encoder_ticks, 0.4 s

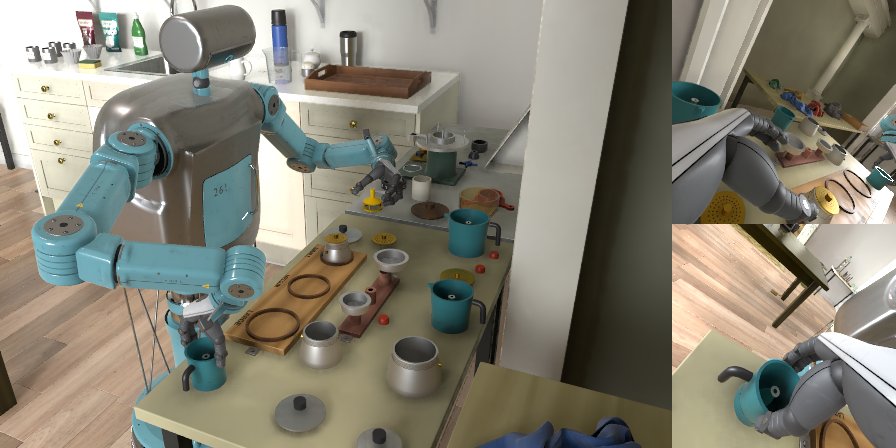R joints 82 71 -80 99 108 -110 -135, 365 -404 63, 0 0 -100, -97 26 0, 62, tips 16 11 125, 24 88 126, 6 87 125. L joints 8 44 7 113 111 -62 17, 431 208 138, -24 -92 -30, -97 26 0, 78, tips 15 -1 125, 23 -93 126, 6 -93 125. Torso joints 218. Base. Camera 961 -1095 740, -39 81 -44, 90 43 -2
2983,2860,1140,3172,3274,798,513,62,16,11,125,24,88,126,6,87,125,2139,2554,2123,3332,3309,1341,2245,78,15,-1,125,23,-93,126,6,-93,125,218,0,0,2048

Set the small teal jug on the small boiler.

2992,2863,1147,3177,3283,785,520,47,19,51,114,23,65,124,6,66,121,2137,2553,2120,3348,3300,1351,2258,78,15,-1,125,23,-93,126,6,-93,126,218,0,0,2048
